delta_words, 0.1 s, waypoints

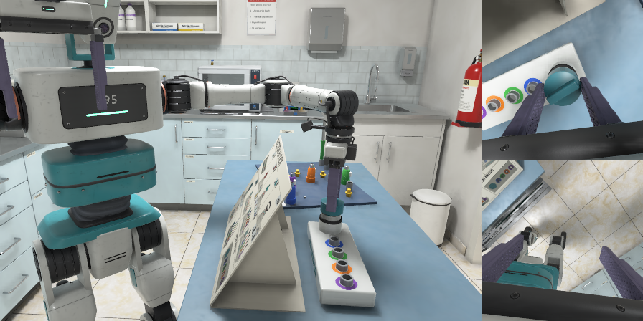R -310 90 593, 0 100 0, -79 0 -62, 128. L 244 373 836, 0 100 -1, 36 1 93, 58. Base. Camera 495, 0 30 95, 100 -1 0

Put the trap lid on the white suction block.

R near 1 L right 0 close 10 B500500500
